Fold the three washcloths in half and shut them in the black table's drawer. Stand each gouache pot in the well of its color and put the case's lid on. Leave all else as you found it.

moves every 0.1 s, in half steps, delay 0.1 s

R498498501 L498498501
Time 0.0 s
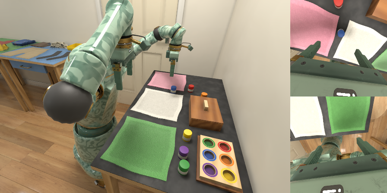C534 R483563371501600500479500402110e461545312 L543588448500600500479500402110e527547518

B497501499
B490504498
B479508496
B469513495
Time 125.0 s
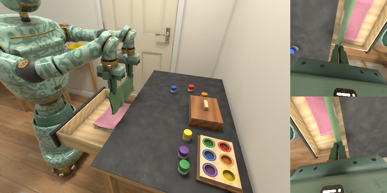C534 R467588390500600500595500467005e399555373 L481589432499600501405499532004e439548489

hold
hold
hold
hold
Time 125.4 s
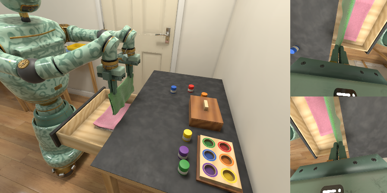C534 R467588390500600500595500467005e399555373 L481589432499600501405499532004e439548489

hold
R498506501 L498504501
R497514503 L497514503
R498522505 L496524506
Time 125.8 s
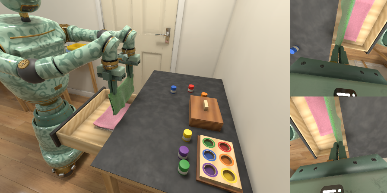C534 R467588390500600500595500467005e399555373 L481589432499600501405499532004e439548489

R496528506 L496528506
R496532506500498500500 L496530506
R495530504 L496530506
R496532506 L496532506
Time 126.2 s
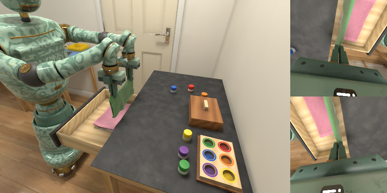C534 R466595391500600500595500468005e398560373 L480596433499600501405499532004e439554492

R496530506 L496530506
R496532506 L496530506499498498500
R496530506 L496530506
R496532506 L496530506
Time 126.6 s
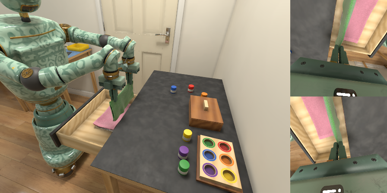C534 R466601392500600499595500468005e398563373 L480602434500600501405500531004e440557493

R496530506500498500500 L496530506
R495528504 L496528506
R495524504 L496524506
R497518503 L497518503
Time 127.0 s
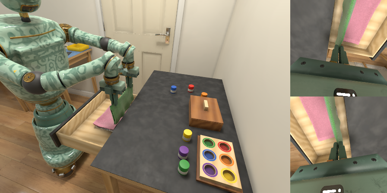C534 R465608393500600500595500469005e397568373 L479609435500600500405500531004e439562496

R497514503 L497512503
L498506501
hold
L498498501
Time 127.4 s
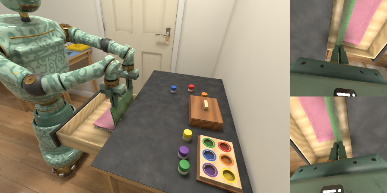C534 R465611394500600500595500469005e396569373 L479612436500600500405500531004e439563496

hold
hold
hold
hold
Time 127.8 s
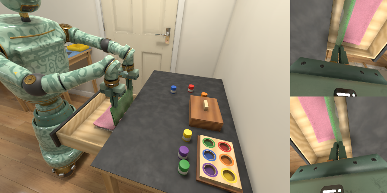C534 R465611394500600500595500469005e396569373 L479611436500600500405500531004e439563496

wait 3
R496502502 L496502502
R492508501 L493508503
R488512503502498499500 L489512505
R484514504 L486514504
R484516504 L484516504
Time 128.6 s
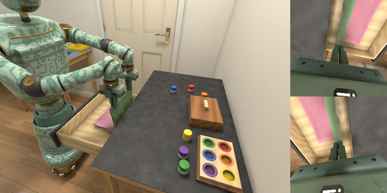C534 R464613394500600500595500470005e395572371 L477613436500600500405500531004e439565498

R483516507 L483516507497498499500
R483514507499500498500 L483514507
R483514505498500496500 L483514505499500498500
R482512503498500496500 L483514505498500496500
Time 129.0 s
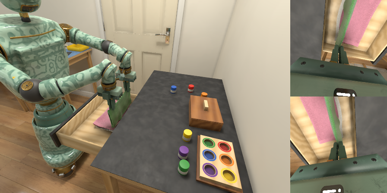C534 R460616395501600500595499470005e392575369 L474617437501600499405501530004e439568502

R482514503 L483512505498500496500
R483512507498500496500 L483512507498500496500
R483514507 L483514505
R483514505500500496500 L483514505498500496500
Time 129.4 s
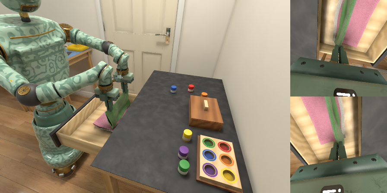C534 R457619396503600499595497470005e390578367 L471620438503600498405503531004e439570505

R483512505500500496500 L484512504500500496500
R483514505498500496500 L483514505498500496500
R483514505498500496500 L483514505498500494500
R483514507498500496500 L483514507498500494500
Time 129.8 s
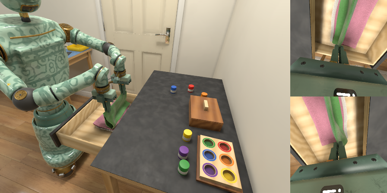C534 R454622397506600499595494469004e387581365 L468623439505600498405506531004e439572508

R483512505498500494500 L483514507498500496500
R484512504498500494500 L484514504498500496500
R484514504 L484514504500500494500
R483514507498500496500 L484514504500500494500
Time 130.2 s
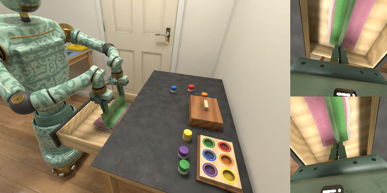C534 R451625398510600497595490469004e384584363 L464626440508600496405509531004e438575512

R483514505498500494500 L483514505498500496500
R483514505498500494500 L483514505498500496500
R484514504500500496500 L485514506498500494500
R483514507500500496500 L485514506498500494500
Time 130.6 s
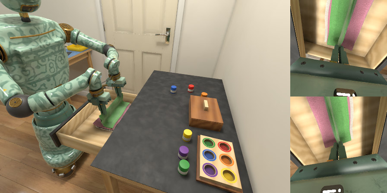C534 R448628399513599496594487469004e381587361 L461629441512599496406513530004e437577514

R484514504498500494500 L484514504498500494500
R484514504498500494500 L484514504
R484514504498500496500 L484514504498500496500
R483514507498500496500e483520501 L483514505498500494500
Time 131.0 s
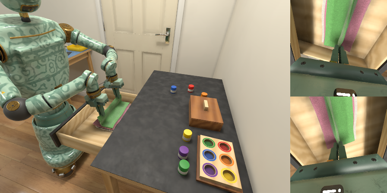C534 R444632400516599495594484469004e378590360 L458633442515599495406516530004e436580517

R483514505498500494500 L483514507500500494500
R485514506498500494500 L484514504500500496500
R484516504498500496500 L484514504498500496500
R484516504498500496500 L484514504498500494500
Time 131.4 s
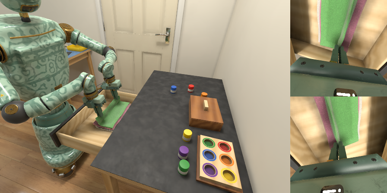C534 R441636401519598494593480470004e374594360 L454636443519598494407520530004e435583519

R483514505498500494500 L485514506498500494500
R485512506500498494500 L485514506498500494500
R484514504500498494500 L484516504
R486514504498500496500 L486514504498500496500
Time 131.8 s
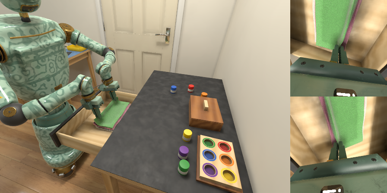C534 R438638402522597494593477470004e371596359 L452639444522597493407523530004e434585521

R488512503498500496500 L486512504500500496500
R491510504 L491508504500500496500
R493506503499500498500 L493506503
R496502502
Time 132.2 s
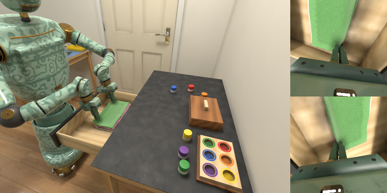C534 R436642403525597493592474471004e368598359 L449642445524597492408526529004e432587522

hold
hold
R498498501500500500520 L500498500500500500520
hold
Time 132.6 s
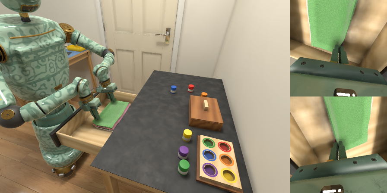C534 R435642403525597493592474471004e368598359 L449642445524597492408526529004e432587522

hold
hold
L498500501
R496500502501502502500 L496500502501500502500
R490502502501502508500 L493502503500502506500
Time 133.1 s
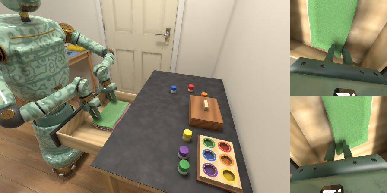C534 R435642403524597493592475470024e368598359 L449642445524597492408525529024e432587522

R484502504503500512500 L486502504503502512500
R483500505504500516500 L481500506504500516500
R481498506505500517500 L479498507507500517500
R479498507505500517500 L479498507505500517500
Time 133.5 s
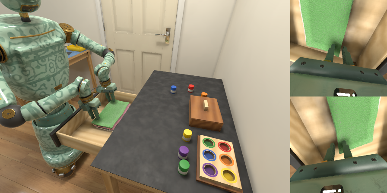C534 R432642404516599495594484469024e369598359 L446643446516599494406517531024e433587522

R477498507505500517500 L477498507505500517500
R479496507505500517500 L479496507505500517500
R483494505506500515500 L483494505506500515500
R491490504505500511500 L490490502505500511500
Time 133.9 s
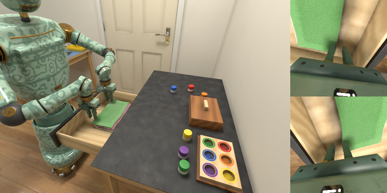C534 R428642405503600499595497469024e371596359 L442642448503600498405504531024e433585521

R496484502 L496484502503500507500
R498478501500500504500 L498480501
R497476499500500504500 L498476501502498504500
R500472500502500504500 L498472501
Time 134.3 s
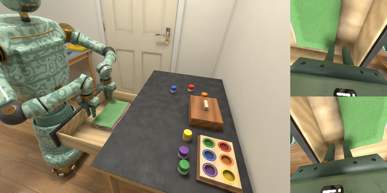C534 R427638406498600500595502469024e374592358 L441638448498600501405498531024e435582520

R500474500 L500472500501500502500
R498474501 L500476500
R498476501 L500476500
R500476500 L498476501
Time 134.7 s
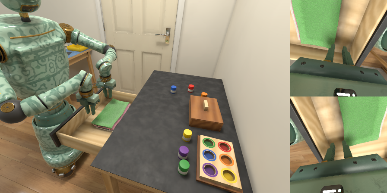C534 R427633406497600501595503469024e375590357 L441634448497600501405497531024e436579520

R500476500e506490498 L498476501
R498476501 L498476501
R498476501 L498476501
R498476501 L498476501
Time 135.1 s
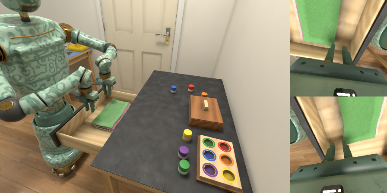C534 R427627406497600501595503469024e377586355 L441628448497600501405497531024e438575520

R498478501 L498478501
R498478501 L498478501
R498480501 L500478500
R498480501 L498480501
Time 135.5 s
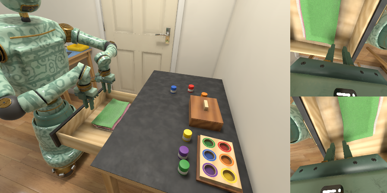C534 R426623406497600501595503469024e378583354 L440624448497600501405497531024e439572520

R500484500 L498486501
R498488501 L498490501
L498494501
hold
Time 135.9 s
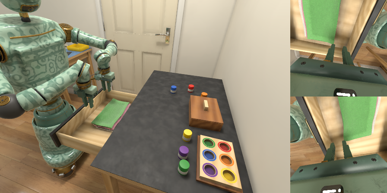C534 R426621406497600501595503469024e379581354 L440622448497600501405497531024e440571520

hold
R493500503500500500497 L499490509498498501500
R484500509 L500480522498496501500
R475498513 L501470534500494500500
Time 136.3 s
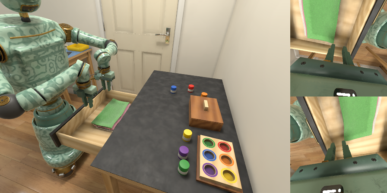C534 R426621406497600501595503469021e379581353 L440620450497600500405497530024e440570521

R470498517501500502496 L500464541500492500500
R468498518 L499462546500490500500
R468498518500500500497e495506498 L500464548499490498500
R468498516 L500466548501490497500
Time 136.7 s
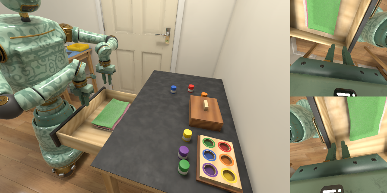C534 R419621410497600501595503469014e378581352 L440612460498600500403498523024e440563532

R468500516 L500466548502490499500
R468500518 L501468549500492500500
R468500518501500502495 L501472549500492500500
R468500518 L502474551500492500500e485486547
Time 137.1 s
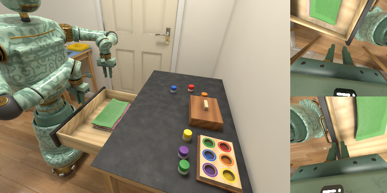C534 R413621413497600501595503469009e377581352 L441607469499600500402499518024e439559540

R470500517 L502474551502490499500e482486546
R470500517 L500476552502490499500
R468500518 L500476552500492500500
R468500518499500498500 L500480552500492500500
